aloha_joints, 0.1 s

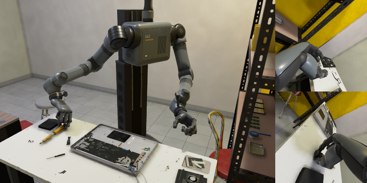R joints -51 10 56 116 85 -64 -88, 119 -604 18, 21 -34 -92, 94 33 9, 8, tips 16 30 123, 25 64 125, 6 45 63, -14 43 56. L joints 23 4 -49 81 132 21 -19, 561 -226 82, 32 -95 -4, -94 -32 9, 40, tips 16 -18 123, 26 -75 124, 6 -75 124, -13 -40 67. Torso joints 607. Camera 1070 -865 582, -73 57 -38, 61 79 1
[0.408, 0.064, -0.847, 1.422, 2.299, 0.366, -0.333, 0.42, 0.016, -0.018, 0.123, 0.026, -0.075, 0.124, 0.006, -0.075, 0.124, -0.013, -0.040, 0.067, -0.882, 0.176, 0.978, 2.030, 1.479, -1.122, -1.530, 0.08, 0.016, 0.030, 0.123, 0.025, 0.064, 0.125, 0.006, 0.045, 0.063, -0.014, 0.043, 0.056, 0.607]

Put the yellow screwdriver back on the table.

[0.409, 0.064, -0.847, 1.421, 2.299, 0.366, -0.333, 0.42, 0.016, -0.018, 0.123, 0.026, -0.075, 0.124, 0.006, -0.074, 0.124, -0.013, -0.041, 0.066, -0.882, 0.177, 0.977, 2.029, 1.479, -1.123, -1.529, 0.10, 0.017, 0.030, 0.123, 0.025, 0.066, 0.125, 0.006, 0.045, 0.063, -0.014, 0.043, 0.056, 0.607]
